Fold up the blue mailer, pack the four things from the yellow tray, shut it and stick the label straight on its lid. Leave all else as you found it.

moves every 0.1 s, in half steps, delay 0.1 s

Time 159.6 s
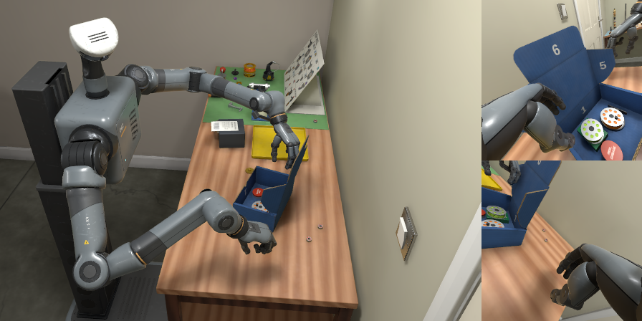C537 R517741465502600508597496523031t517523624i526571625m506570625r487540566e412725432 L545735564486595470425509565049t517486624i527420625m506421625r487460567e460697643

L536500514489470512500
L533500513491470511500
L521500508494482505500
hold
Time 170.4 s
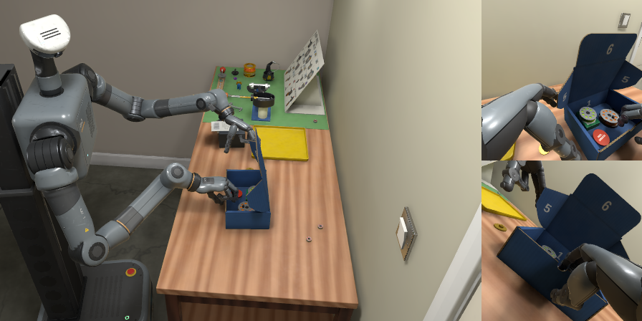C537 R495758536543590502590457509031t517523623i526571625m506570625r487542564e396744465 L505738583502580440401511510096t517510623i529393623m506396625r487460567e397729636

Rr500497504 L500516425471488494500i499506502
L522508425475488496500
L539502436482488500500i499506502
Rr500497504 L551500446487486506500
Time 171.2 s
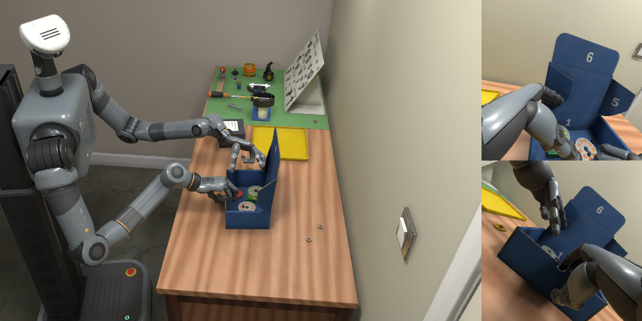C537 R495758537543590502590457509031t517523623i526571625m506570625r487540566e396744466 L514739558519558421402511485095t517510623i528401625m506397625r487460567e398739614

L507504499
Li500497499
Li500497499
Li500496499
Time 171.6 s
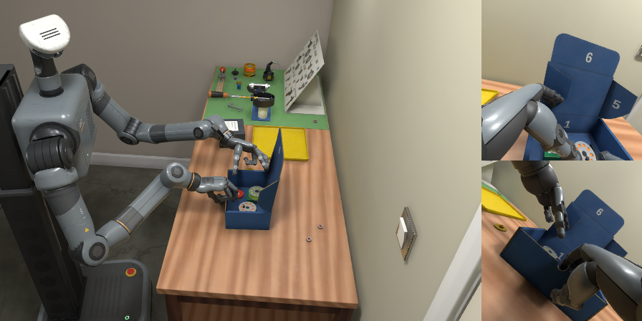C537 R495758537543590502590457509031t517523623i526571625m506570625r487540567e396744466 L515739557519558421402511484096t517510623i528400625m506397624r487460567e399739613

Rr500498503 Lm500499500
L493496514503498500500t500492501i500502500m500506501
L463482543507496496500t500487501i499509500m500512501
Rr500498503 L448470565515496492500t500486500i499511500m500512500
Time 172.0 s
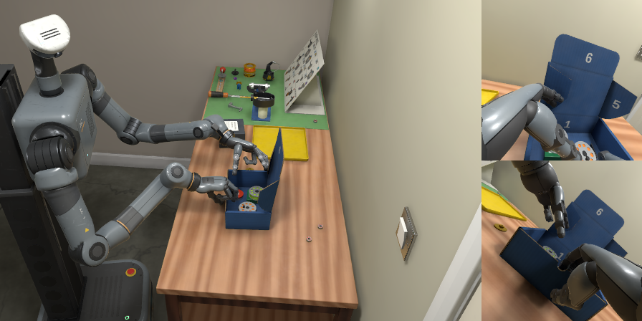C537 R495758537543590502590457509031t517523623i526571625m506570625r487539566e396744466 L512738560520560422402512483090t517506624i528400625m506399625r487460567e395740616

L462464571518496490500t500490499i499509499m500511499
L492464576522496489500t500490500i499509500m500511500
L528466580526496487500t500487500i499511500m500512500
L550462565528494486500t500492500i499511500m500512500
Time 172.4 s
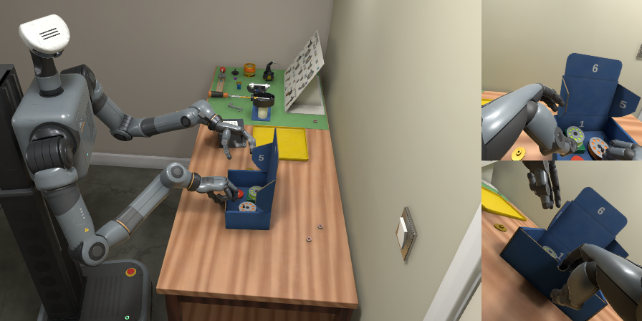C537 R495758537543590502590457509031t517523623i526571625m506570625r487539567e396744465 L505731574528567431404522482064t517493623i527412625m506413624r487460567e390740623

Rr500499502 L559456539528494483500i499509500m500505500
L562452512529494485500t500498500m500505500
L563450495529494485500t500497500
L562450488529492482500
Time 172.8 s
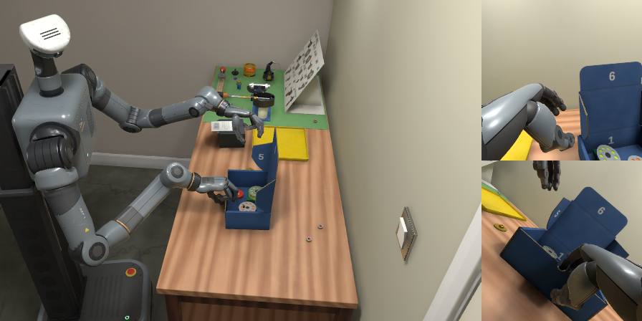C537 R495758537543590502590457509031t517523623i526571625m506570625r487540566e396744466 L518719584540577450409538485044t517484623i526424625m506424625r487460567e402732626

L560452484529492482500t500496499i500503499m500502499
L560452484528494483500t500499500i500501500m500500499
L560452484528494483500m500499500
L560454484529494485500i500499500m500499501
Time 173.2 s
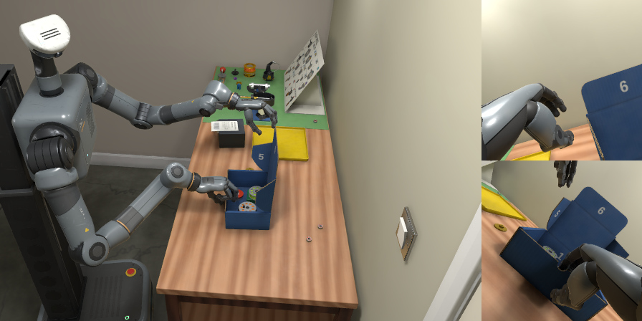C537 R495758537543590502590457509031t517523623i526571625m506570625r487540566e396744466 L529709582551580468414551490038t517481623i526426625m506426624r487460567e411726623

L562454483529492485500
Rr500499503 L562454485528492483500
L562454485528494483500
L550466488522496486500
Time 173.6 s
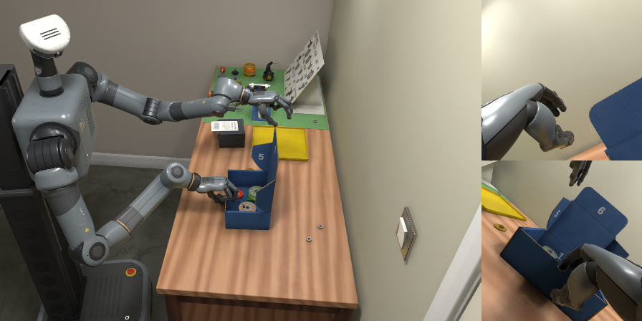C537 R495758537543590502590457509031t517523623i526571625m506570625r487540566e396744466 L544696579563577491423563499040t517482623i526425625m506425625r487460567e425714616

L526486493512498492500
L510502499
hold
Rr500498503
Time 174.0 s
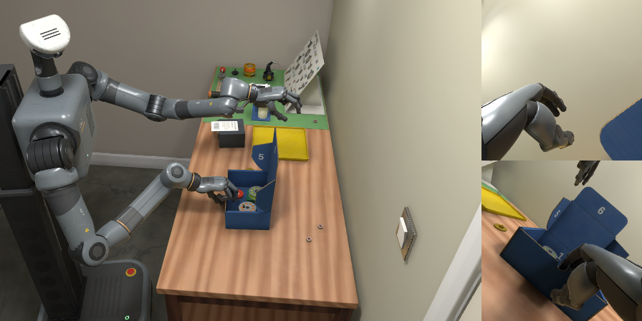C537 R495758537543590502590457509031t517523623i526571625m506570625r487540566e396744466 L548692578567574498426567504040t517482623i526425625m506425625r487460567e426712614

hold
hold
L508508501
Rr500498504 L511510501
L511508501
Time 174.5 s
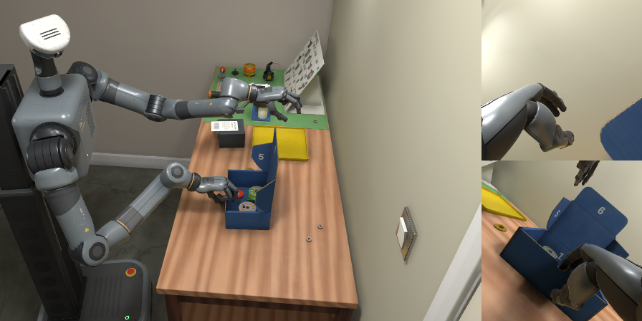C537 R495758537543590502590457509031t517523623i526571625m506570625r487540566e396744466 L549693578567574497426567503040t517482623i526425625m506425625r487460567e426712614

hold
L508506501
hold
L507506499
Rr500498503 L502506466500498500500
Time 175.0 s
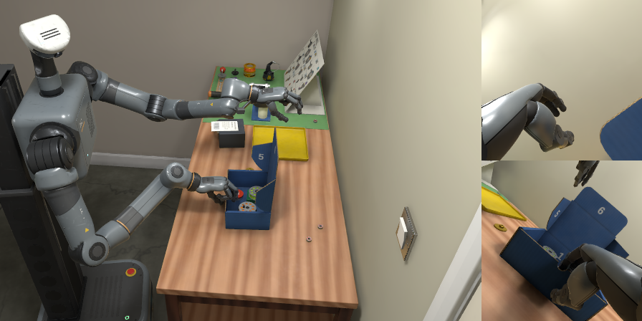C537 R495758537543590502590457509031t517523623i526571625m506570625r487540566e396744466 L549693578567574497426567503040t517482623i526425625m506425625r487460567e427712614

L498506422504496499500
L494506393506494498500e514488456
L491506388506494498500e521470473
L491506393506496498500e525458477
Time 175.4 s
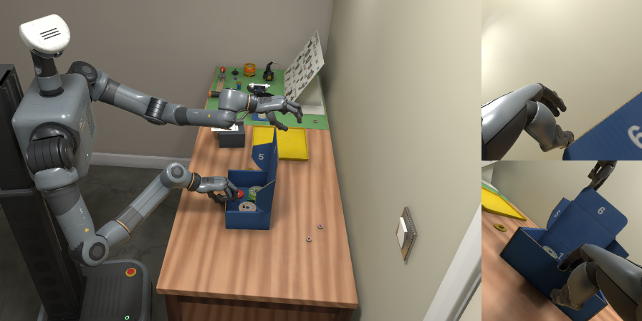C537 R495758537543590502590457509031t517523623i526571625m506570625r487540566e396744466 L547693557569573502427569503040t517482623i526425625m506425625r487460567e430709605

L489506400506496498500e526454475
L472506429503496495500e512478489
L448504468500498494500e493512517
L434504495500500494500
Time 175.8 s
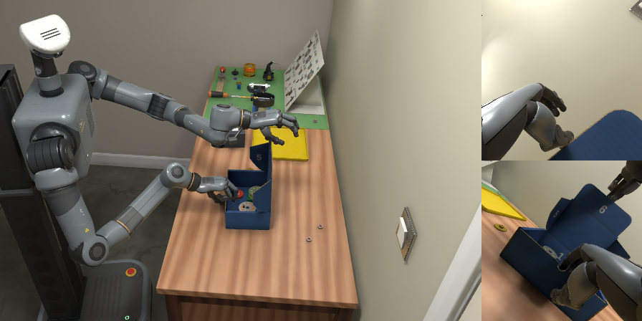C537 R495758537543590502590457509031t517523623i526571625m506570625r487540566e396744466 L541693542571570506430571503040t517482623i526425625m506425625r487460567e433704602

L428504503500502494500
L435506502499500493500t499500500
L443510502499500493500
L453516501
